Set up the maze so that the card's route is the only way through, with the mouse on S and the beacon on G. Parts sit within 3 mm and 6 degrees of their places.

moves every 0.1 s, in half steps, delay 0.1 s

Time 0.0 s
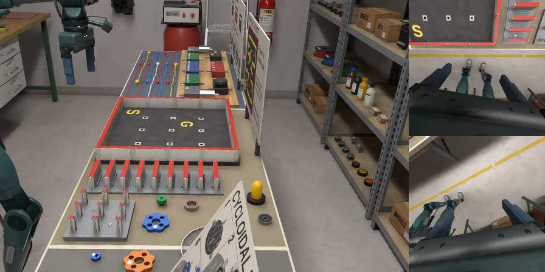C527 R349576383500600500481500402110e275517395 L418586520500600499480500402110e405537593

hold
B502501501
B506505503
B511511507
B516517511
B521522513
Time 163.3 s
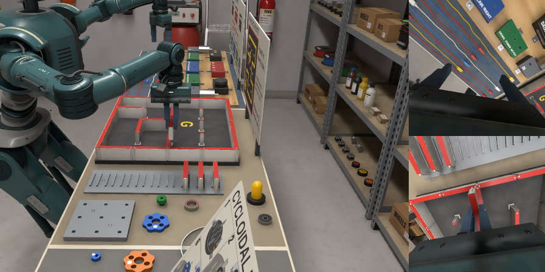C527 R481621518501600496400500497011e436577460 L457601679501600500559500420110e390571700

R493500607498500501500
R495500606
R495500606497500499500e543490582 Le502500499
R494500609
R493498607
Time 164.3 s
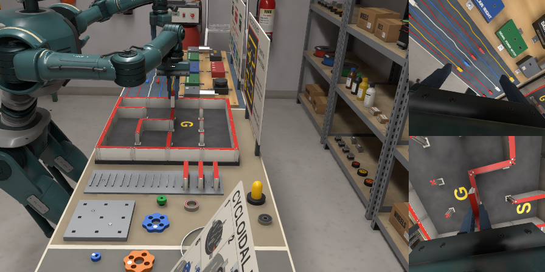C527 R477622577500600491400500497011e454575510 L457601679500600500559500420110e390571700

R496506574
R498510548
R500514528
R500512513
R499508503
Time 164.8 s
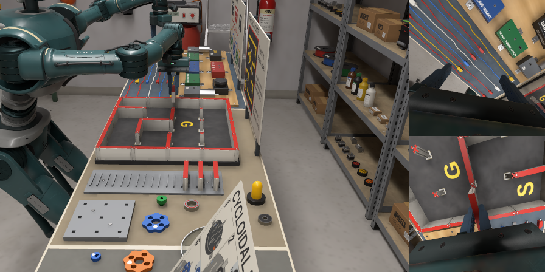C527 R477624589500600492400500497011e453575522 L457601679500600500559500420110e390571700

hold
hold
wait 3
R500502500
R500506500
R499510498
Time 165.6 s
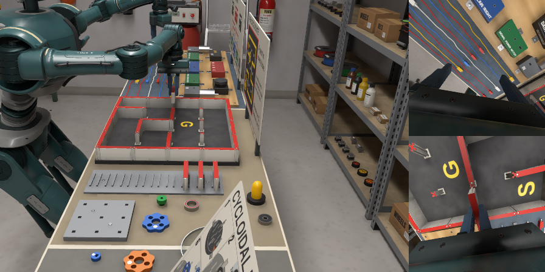C527 R477625589501600492400500497011e453576522 L457601679501600500559500420110e390571700

R499512498
R500510500
R501506504
R501506504504498499500
R501506502508498499500
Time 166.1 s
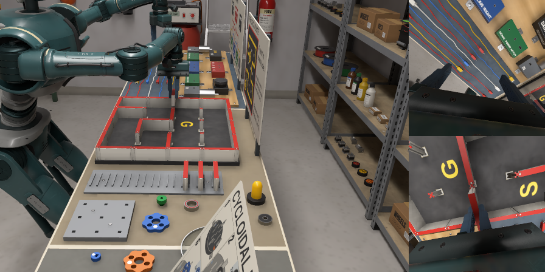C527 R477628589501600493400501496011e453577521 L457601679501600500559500420110e390571700

R500506500511500500500
R499508498511500500500
R499510498507500502500
R499512498503500501500
R500512500
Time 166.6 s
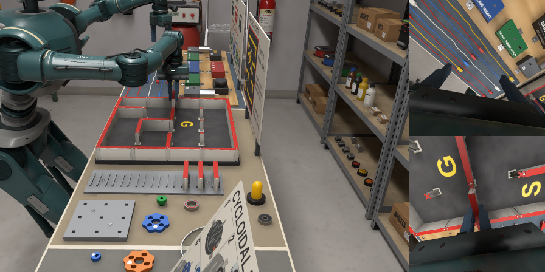C527 R477630589500600500400500496011e454580517 L457601679500600500559500420110e390571701

R500510500
R500510500
R500512500
R500512500
R500510500
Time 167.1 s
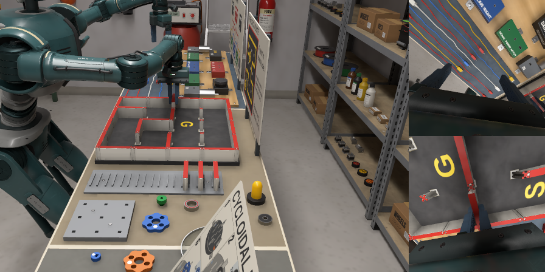C527 R477633589501600500400501496011e454581517 L457601679500600500559500420110e390571701

R500510500
R500510500
R500510500
R499510498
R499510498
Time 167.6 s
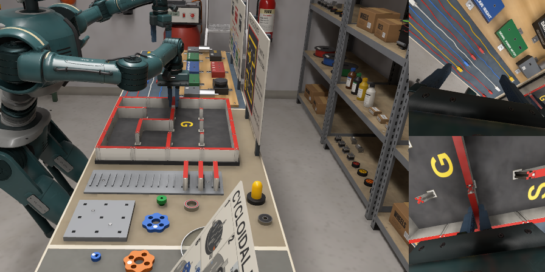C527 R477636589501600500400501496011e454583517 L457601679501600500559500420110e390571700

R500510500
R500508500
R500504500
hold
hold
R500502500500500500518
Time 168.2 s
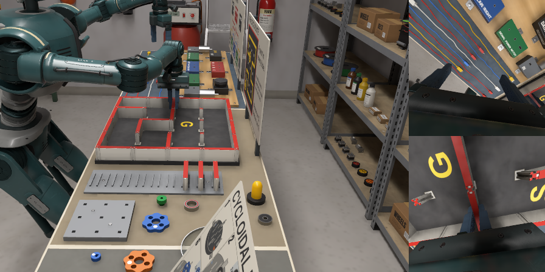C527 R477638589501600500400501496011e454584517 L457601679501600500559500420110e390571700

hold
hold
hold
hold
hold
R500488500
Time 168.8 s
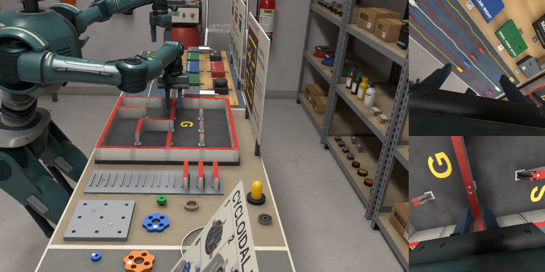C527 R477638589501600500400501496029e454584517 L457601679500600500559500420110e390571700

R500468500
R500454496
R502448489
R506458466
R511474432
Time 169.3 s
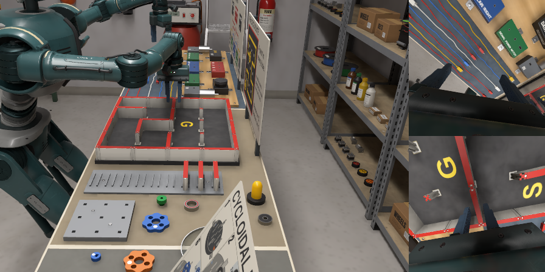C527 R477628587501600500400501496029e454578513 L457601679501600500559499420110e390571701

R513488408
R514496401
R515500398
R515502398
R514500399
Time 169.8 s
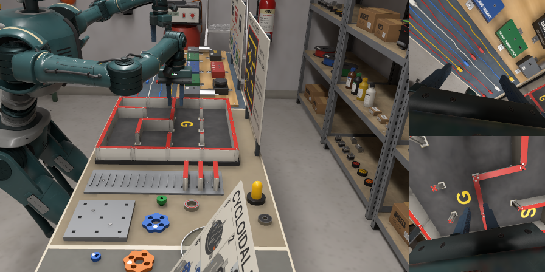C527 R481626561501600500400501496029e451578489 L457601679501600500559499420110e390571701

R514500399
R515500398
R515500398
R516500400
R515500398
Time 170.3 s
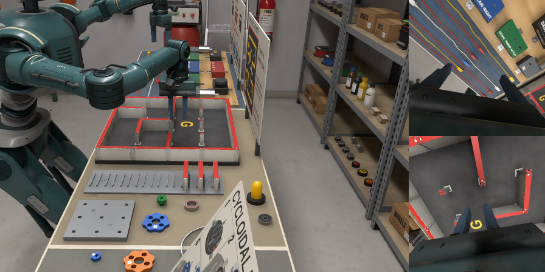C527 R485626533501600500400501496029e442578469 L457601679501600500559499420110e390571701

R515500396500502500500
R515500398
R516500400
R516500400
R515500398
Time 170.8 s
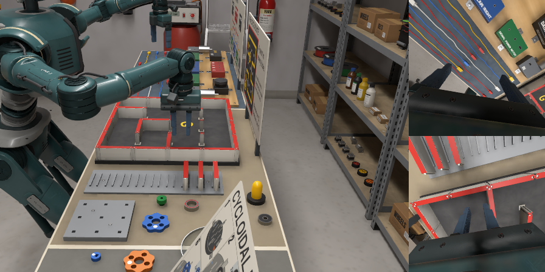C527 R489626505501600500400501497029e431578454 L457601679501600500559499420110e390571701

R514500401
R514502405
R514508412
R510514434
R506522459
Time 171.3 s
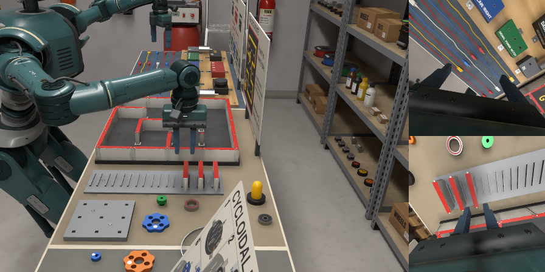C527 R493627479500600500400500497029e424579448 L457601679501600500559499420110e390571701

R502522482
R502516493
R500508500
hold
hold
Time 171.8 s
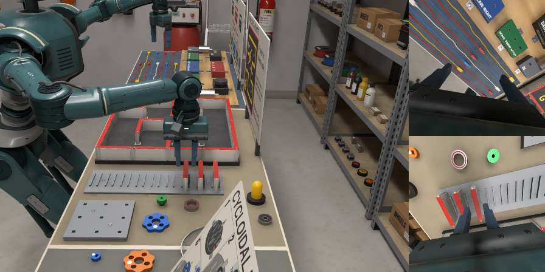C527 R494631476500600500400500497029e423580448 L457601679501600500559500420110e390571700

R500500500
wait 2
R500510500
R500522500
R500530500
R500530500
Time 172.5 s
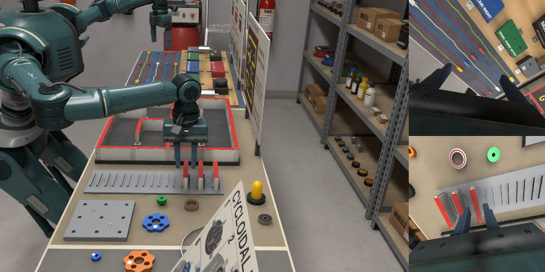C527 R493634476500600500400500497029e423581448 L457601679500600500559500420110e390571700

R500526500
R500520500
R500510500
R500504500
hold
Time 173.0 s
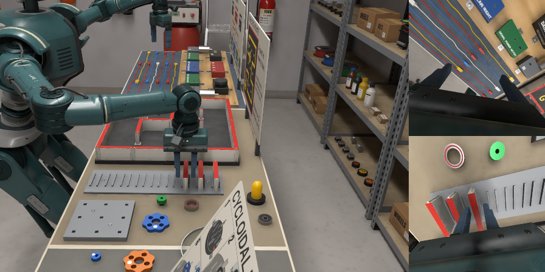C527 R493639475500600500400500497029e423583448 L457601679501600500559500420110e390571700

R500500500500500500471
hold
hold
hold
hold
